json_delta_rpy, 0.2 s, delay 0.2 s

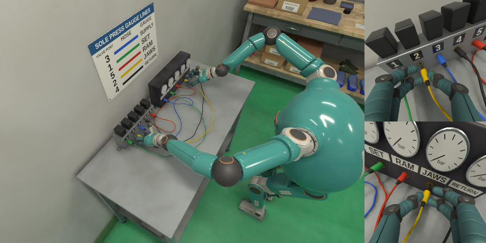R 738 -33 53, 81 21 -55, 41 -87 27, 11, tips 0 -12 147, 12 22 146, -12 10 144. L 696 452 53, 84 -6 -54, -24 -94 -26, 11, tips 0 12 146, 12 -23 146, -12 -10 144. Base. Camera 182 844 945, 35 -51 -78, -82 -57 1

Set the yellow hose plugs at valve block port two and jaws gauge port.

{"right": {"position": {"x": 2.1, "y": 0.4, "z": -0.9}, "grip": 0.00}, "left": {"position": {"x": 2.1, "y": 0.4, "z": 0.1}, "grip": 0.00}}
